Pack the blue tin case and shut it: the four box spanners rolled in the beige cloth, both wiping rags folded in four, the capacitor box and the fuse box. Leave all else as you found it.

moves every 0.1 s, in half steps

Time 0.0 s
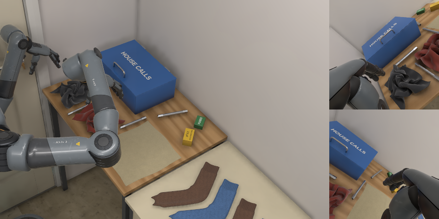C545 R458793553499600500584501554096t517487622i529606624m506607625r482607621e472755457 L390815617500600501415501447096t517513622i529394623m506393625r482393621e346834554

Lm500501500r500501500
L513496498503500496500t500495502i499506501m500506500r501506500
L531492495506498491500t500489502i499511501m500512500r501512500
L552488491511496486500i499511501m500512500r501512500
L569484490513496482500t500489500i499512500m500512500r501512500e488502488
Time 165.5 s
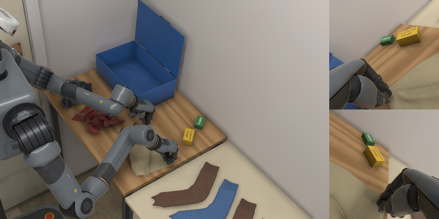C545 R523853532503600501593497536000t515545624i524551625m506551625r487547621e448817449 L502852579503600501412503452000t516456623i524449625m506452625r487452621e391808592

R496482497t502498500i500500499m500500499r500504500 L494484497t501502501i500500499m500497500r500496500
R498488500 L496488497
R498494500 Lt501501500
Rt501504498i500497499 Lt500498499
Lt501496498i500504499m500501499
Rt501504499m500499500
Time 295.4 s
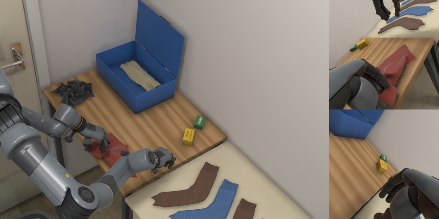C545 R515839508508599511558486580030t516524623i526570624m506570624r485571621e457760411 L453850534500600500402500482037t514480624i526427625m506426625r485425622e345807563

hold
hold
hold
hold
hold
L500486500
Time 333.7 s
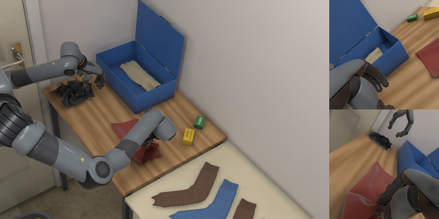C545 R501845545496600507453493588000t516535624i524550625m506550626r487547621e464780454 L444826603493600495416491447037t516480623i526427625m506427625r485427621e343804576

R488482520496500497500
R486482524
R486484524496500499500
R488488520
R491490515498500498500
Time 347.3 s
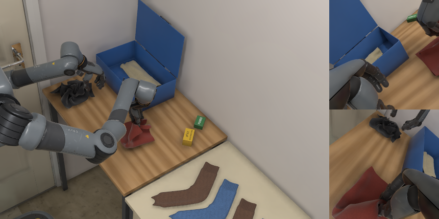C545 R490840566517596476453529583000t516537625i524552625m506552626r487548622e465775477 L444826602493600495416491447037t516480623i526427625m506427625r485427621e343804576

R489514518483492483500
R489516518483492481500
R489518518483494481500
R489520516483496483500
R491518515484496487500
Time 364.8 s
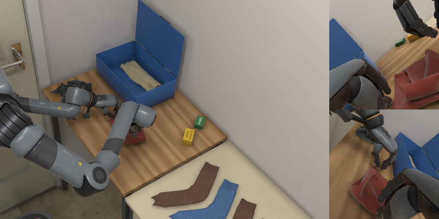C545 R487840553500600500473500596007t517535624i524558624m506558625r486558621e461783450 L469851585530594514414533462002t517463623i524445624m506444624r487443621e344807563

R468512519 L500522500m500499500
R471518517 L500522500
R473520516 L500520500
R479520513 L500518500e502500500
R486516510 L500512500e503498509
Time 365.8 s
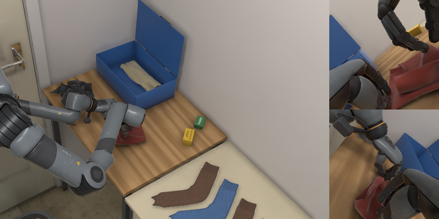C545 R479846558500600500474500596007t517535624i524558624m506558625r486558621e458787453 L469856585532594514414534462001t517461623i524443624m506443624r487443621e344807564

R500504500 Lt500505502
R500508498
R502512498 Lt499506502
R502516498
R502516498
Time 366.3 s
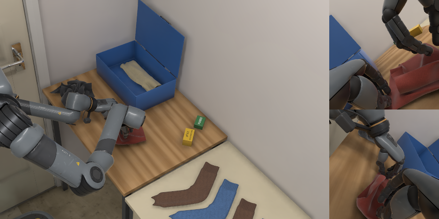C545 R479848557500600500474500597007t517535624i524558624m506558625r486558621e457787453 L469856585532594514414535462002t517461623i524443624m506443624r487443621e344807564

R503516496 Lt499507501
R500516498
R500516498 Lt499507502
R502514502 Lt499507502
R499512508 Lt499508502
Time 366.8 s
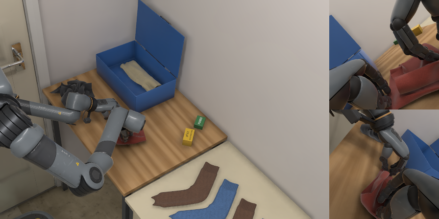C545 R479852556500600500474500597007t517535624i524558624m506558625r486558621e456788453 L469856585532594514414535462003t517462623i524443624m506443624r487443621e344807564

R498506514
R497502516
R497502516
R495502515 Lt499508502
R495500517
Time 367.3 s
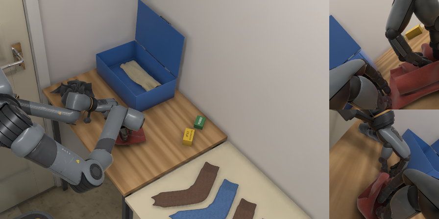C545 R478854561500600500474500596007t517535624i524558624m506558625r486558621e456789457 L469856585532594514414535462003t517462623i524443624m506443624r487443621e345807564

R497500518 Lt499509502
R497502516
R495502515
R495500515
R497500516
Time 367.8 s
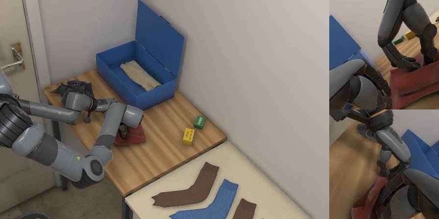C545 R477854565500600500474500596007t517535624i524558624m506558625r486558621e456789461 L469856585532594514414535462003t517463624i524443624m506443624r487443621e345807564

R498502514 Lt499509501
R498502512
Lt499510501
hold
Lt499509502
hold
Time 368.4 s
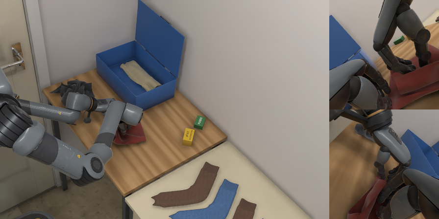C545 R476854567500600500474500596007t517535624i524558624m506558625r486558621e456789463 L469856585532594514414535462004t517464623i524443624m506443624r487443621e345807564

R500498500500502500500t500497500i500503500m500503500r500503500
R503486494500508502500t500492500i501509500m500509500r499509500
R506474489499514506500t500487500i501514500m500512500r499511500
R509460483499522508500m500511500r499511500
R510452479500530510500
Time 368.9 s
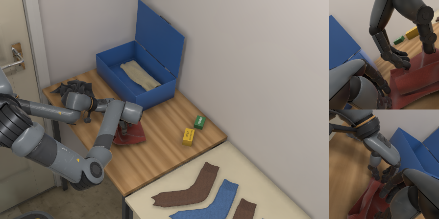C545 R478847564495600500487500599031t517523624i526571624m506570625r485570621e456789459 L469856585532594514414535462004t517464623i524443624m506443624r487443621e345807564

R509462483502532513500
R504478489502532513500 Lt499508502
R499490494504530513500 Lt499508503
R497496495506530511500
R496500497506532511500
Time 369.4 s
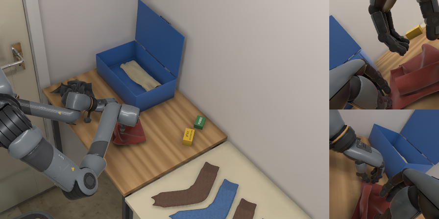C545 R478842561484599507518496598034t517522624i526572624m506572625r485572621e451792452 L469856585532594514414535462004t517464624i524443624m506443624r487443621e345807564

R496500497504532511500
R496502497504530511500 L498510502
R496502497506530511500
R498502498506532511500 Lt499508501
R496500497506532511500 L496510501
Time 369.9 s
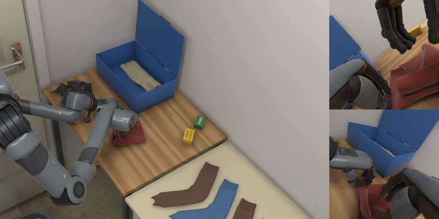C545 R477842561477596518547495588034t517522624i526572624m506572625r485572621e443798449 L469856585532594514414535462004t517464624i524443624m506443624r487443621e345807564

R494500497506530511500
R495502495505530509500 Lt499508501
R496500497505532509500
R496500497506532511500 Lt499508501
R494502497506530511500 L498506502
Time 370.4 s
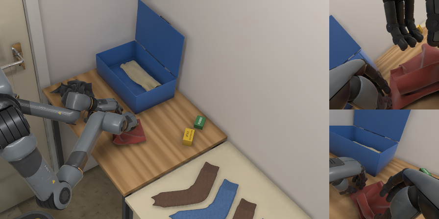C545 R475841560474592530572497570034t517522624i526572624m506572625r485572621e431804448 L469856585532594514414535462004t517464624i524443624m506443624r487443621e344807564

R494502497504530511500 Lt499508501
R494500497505526509500
R496500497503518507500
R500500500502510502500 Lt499506501
hold
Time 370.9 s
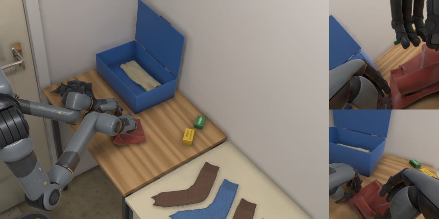C545 R475841559475589538583500556034t517522624i526572624m506572625r485572621e422806450 L469856585532594514414535462006t517465623i524443624m506443624r487443621e344807564

hold
Lt499505501
R498502502 Lt500504501
R495506503
R493512505
R493516507 Lt500503501
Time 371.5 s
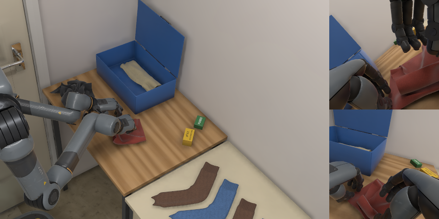C545 R473843560475589538583500556034t517522624i526572624m506572625r485572621e421807450 L469856585532594514414535462006t517465623i524443624m506443624r487443621e344807564

R490520508
R488522508
R488522508 Lt500502501
R490522508
R493524507
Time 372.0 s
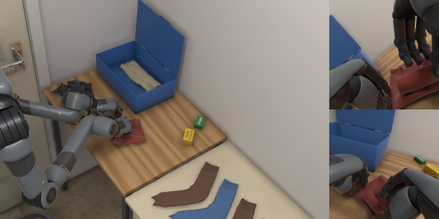C545 R470849562475589538583500556034t517522624i526572624m506572625r485572621e419807452 L469856585532594514414534462005t517464624i524443624m506443624r487443621e344807564

R497520506e506498499
R499516504e515498495 Lt500502501
hold
R500504500
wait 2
R502500500t500506500i500496500m500495500r500495500
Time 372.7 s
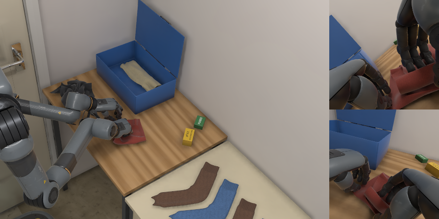C545 R470852563475589538583500556034t517522624i526572624m506572625r485572621e420807452 L469856585532594514414534462004t517463624i524443624m506443624r487443621e344807564

hold
Rt500506500i500496500m500495500r500495500
Rt500505500i500496500m500495500r500495500
Rt500504500i500496500m500495500r500495500
Rt500504500i500496500m500495500r500495500
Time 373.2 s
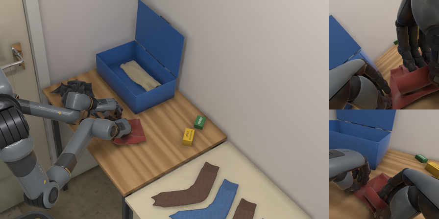C545 R470852563475589538583500556019t517530624i525566624m506564625r486564621e420807452 L469856585532594514414534462004t517463624i524443624m506443624r487443621e344807564

Rt500505500i500496500m500495500r500495500
Rt500505500i500496500m500495500r500495500 Lt499502500
Rt500505500i500496500m500495500r500495500
Rt500505500i500496500m500495500r500495500
Rt500505500i500496500m500495500r500495500
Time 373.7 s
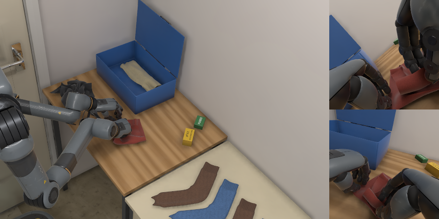C545 R470852563475589538583500556006t517536624i525561624m506557625r487557621e420807452 L469856585532594514414534462004t516463623i524443624m506443624r487443621e344807564

Rt500505500i500496500m500495500r500495500
Rt500505500i500495500m500494500r500495500
Rt500506500i500495500m500494500r500494500
Rt500508499i499494500m500493499r500495500
Rt500504498i499493499
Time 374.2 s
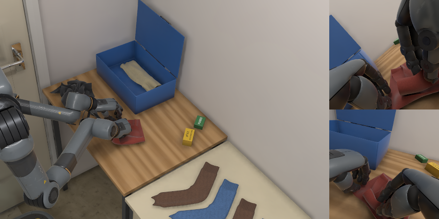C545 R470852563475589538583500556000t516538625i524557626m506553627r487550622e420807452 L469856585532594514414534462004t516463623i524443624m506443624r487443621e344807564

Ri499491498m500495497 Lt500503500
Rt501512497i499494498m500494497
Rt502524493i499490496m500492496 Lt500503501
Rt504535487i499485493m500489494
R502500502t505537484i499482492m500486493 Lt500503501
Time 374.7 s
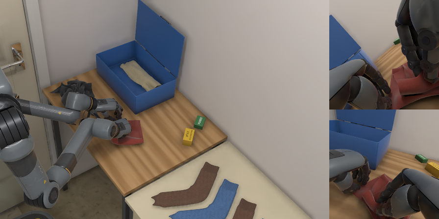C545 R470852563475589538583500556000t516539625i524554625m506553627r487548621e420807452 L469856585532594514414534462004t517464623i524443624m506443624r487443621e344807564

R504502503
hold
R504500503
R504498503
R504500503
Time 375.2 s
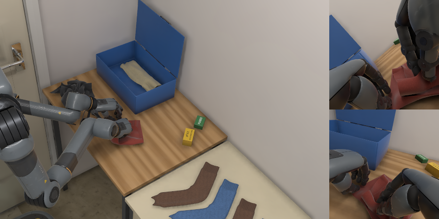C545 R471852563475589538583500556000t516539625i524554625m506553627r487548621e421807452 L469856585532594514414534462004t517464623i524443624m506443624r487443621e344807564

R504500503 Lt500502501
hold
R502500502
hold
R502500500
R502500500
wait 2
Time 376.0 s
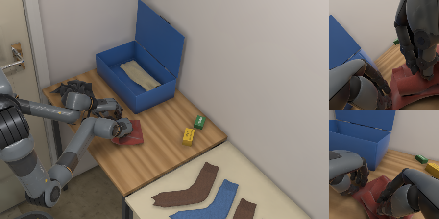C545 R472852564475589538583500556000t516539625i524554625m506553627r487548621e421807453 L469856585532594514414534462004t517463624i524443624m506443624r487443621e344807564

R499502504
R497500508
R496500511e507498505
R495500515e513496504
R495500515e513496504
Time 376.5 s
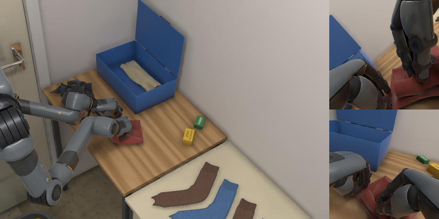C545 R471852566475589538583500556000t516539625i524554625m506553627r487548621e423807454 L469856585532594514414534462004t517463624i524443624m506443624r487443621e344807564

R493500515e511498504
R493500515
R493500515
R493498515e506498509
R495498515e513496506
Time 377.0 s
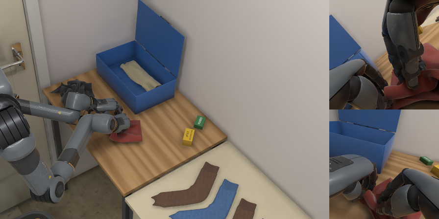C545 R469851570475589538583500556000t516539625i524554625m506553627r487548621e425806456 L469856585532594514414534462004t517463624i524443624m506443624r487443621e344807564

R498500512e514496502 Lt500503501
R497502508e512496500
R497500504e508496499
R500500502
L498506500
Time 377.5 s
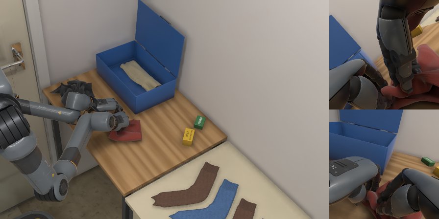C545 R468851572475589538583500556000t516539625i524554625m506553627r487548621e427805456 L469856585532594514414534462004t517463624i524443624m506443624r487443621e344807564

hold
hold
R500502500500500498500
R496504497503502492500 Lt500504501
R492506497506504487500
R491506496507506481500e465510490
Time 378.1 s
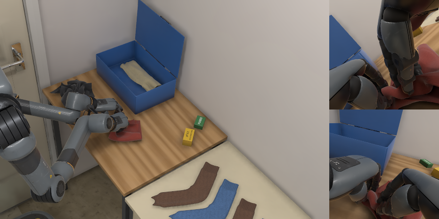C545 R467852572480589540583494555000t516539625i524554625m506553627r487548621e424806456 L469856585532594514414534462003t517463624i524443624m506443624r487443621e344807564

R489506496508506479500e470508487
R487508496508506479500e474506487
R490508498507506483500m500485492e477504490
R492506499506504487500e479504494 Lt500505500
R494504499506502491500e485502495
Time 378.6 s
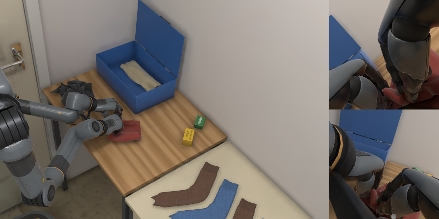C545 R465853571498589546584476549000t516540625i524553625m506553628r487548621e417808453 L469856585532594514414534462004t517463624i524443624m506443624r487443621e344807564

hold
hold
hold
R500500500t505534485m500486492 Lt500504502
R498500498t503521491i499491495m500494495r499506500e509498494
R496500497t501499497i501507499m500509499r499515500e510498492
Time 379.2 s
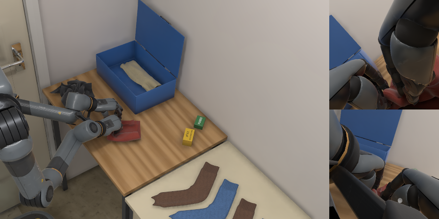C545 R464853571500588547583474549000t516540625i524554625m506554627r487549621e417808452 L469856585532594514414535462004t517463623i524443624m506443624r487443621e344807564

R496498497t501487499i501515500m500513498r498518500
R494498497t500481499i501515500m500512499r499513500
R492500497t500483500i501512500m500511498r499508500 Lt501504501
R494500497t500492500i500505500m500506499r499506500
R494500497t500499500i500501500m500503499
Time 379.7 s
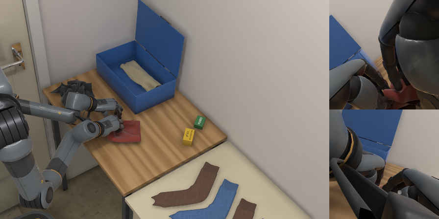C545 R463853570500588547583474549030t517523623i526570625m506569625r486567621e416808451 L469856585532594514414535462004t517463624i524443624m506443624r487443621e344807564

R496500497r500502500
R498500498 Lt500504501
hold
R500500500
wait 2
R502490498
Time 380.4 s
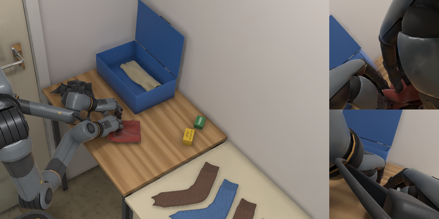C545 R462853569500588547583474549030t517524624i526570625m506570624r485570621e416808450 L469856585532594514414535462004t517463624i524443624m506443624r487443621e344807564

R503478494
R506468491
R512464488496498501500
R523466486492492501500
R532472481486484501500
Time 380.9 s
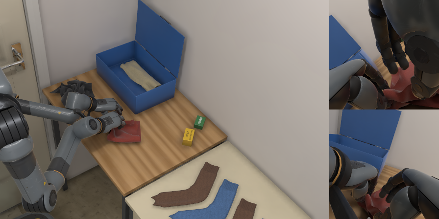C545 R465845567499589545582475552030t517524624i526570625m506571624r485570621e421806446 L469856585532594514414535462004t517463624i524443624m506443624r487443621e344807564

R536476478483480503500
R536478478483480503500
R534478478483482503500e580458482
R532478479483482503500 Lt500504501
R529484483485484503500
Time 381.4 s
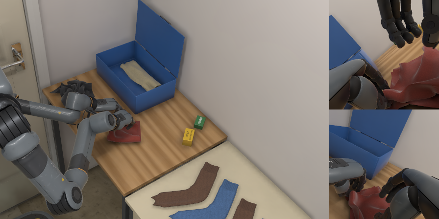C545 R473839561490595531573485567030t517524624i526570625m506571624r485570621e443796441 L469856585532594514414535462004t517463624i524443624m506443624r487443621e344807564

R523488486489488502500
R512492492
R504496499498498502500
hold
R500502500
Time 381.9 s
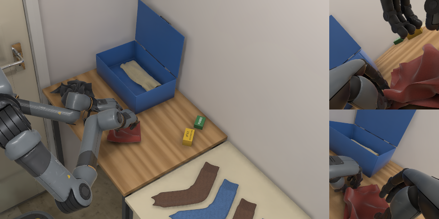C545 R477837558486596524567491573030t517524624i526570625m506571624r485570621e449792440 L469856585532594514414535462004t517463624i524443624m506443624r487443621e344807564

hold
hold
L495496505
L492486513
L486478522
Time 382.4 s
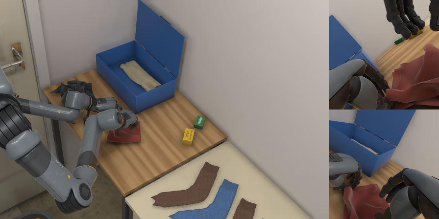C545 R477837558486596524567492573030t517524624i526570625m506571624r485570621e449792440 L468855586531594514414534462007t517466624i524443624m506443624r487443621e343807565

L481470527t500498499
L477466526497500508500t500497499
L478462520493500515500
L479460515491500517500
L479460513491500517500
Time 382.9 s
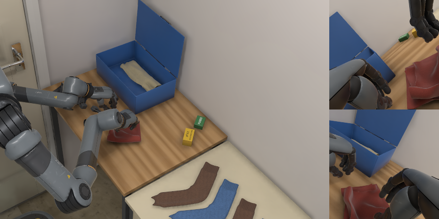C545 R477837558486596524567491573030t517524624i526570625m506571624r485570621e449792440 L462846592523597510412525460005t517464624i524443624m506443624r487443621e339804575

L479458513493500519500
L478460510493500519500
L482468509493502515500
L486476508496502511500
L493486505
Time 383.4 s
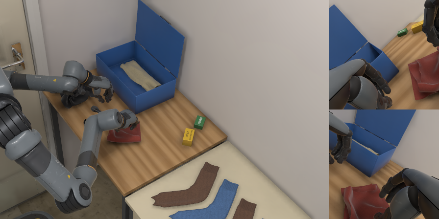C545 R477837558486596524567492573030t517524624i526570625m506571624r485570621e449792440 L456837595509600504409510460005t517464624i524443624m506443624r487443621e340800583

hold
hold
hold
hold
R505496495498498498500e494504499
R513492484495494495500e487508496
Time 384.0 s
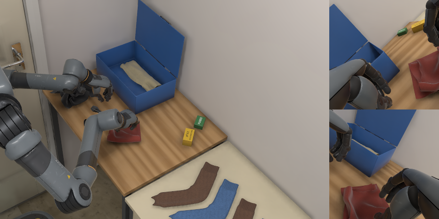C545 R477837557487596523567491574030t517524624i526570625m506571624r485570621e448792440 L456836595508600504409509460005t517464624i524443624m506443624r487443621e340800583

R521486471489490492500e481512495
R525482460486484489500e475516492
R529484448486480487500e470518489
R531484439484478489500e466518488
R528484434484476489500e465516490
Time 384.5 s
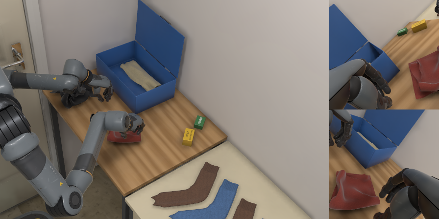C545 R485833545494599510554495584030t517524624i526570625m506571624r485570621e441797437 L456836595508600504409509460005t517464624i524443624m506443624r487443621e340800583

R524488435486476489500e468514488
R518492442489478492500e473510491
R512494455491484494500e481508495
R506496477494492497500e490504498
R503498492e498502502
